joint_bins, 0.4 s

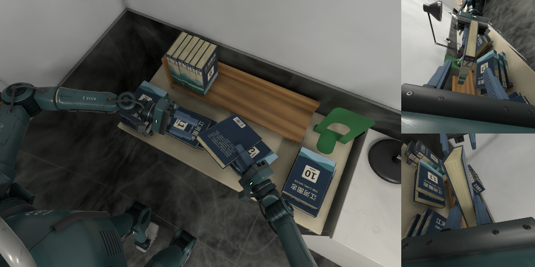R joints 91 67 -128 102 -134 -38 -38, 495 -197 990, 51 86 -6, 38 -16 91, 23. L joints 75 39 -93 100 -28 19 -149, 480 -41 1024, 15 -96 -24, -37 16 -91, 62. Torso joints 417. Base. Camera 265 -249 1695, 30 24 -92, 49 -87 -7

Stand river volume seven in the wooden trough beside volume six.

128 128 128 128 128 128 128 0 124 99 127 109 123 118 132 143 128 128 128 128
